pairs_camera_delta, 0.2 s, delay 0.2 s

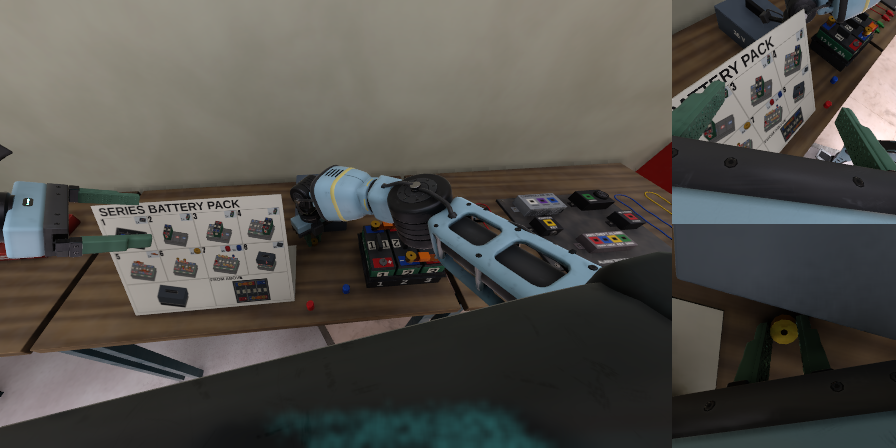R -74 53 742, 0 65 76, 82 -43 38, 26. L -340 -9 380, 64 -1 77, 62 60 -51, 110. Base. Camera 615, 0 -66 -75

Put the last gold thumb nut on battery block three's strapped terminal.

R: position x=+0 y=-15 z=-17 rotation rx=+0.1 ry=+0.0 rz=-0.1 grip=-25 | L: position x=+0 y=+0 z=+1 | base forward=+0 left=+0 turn_left=+0.0
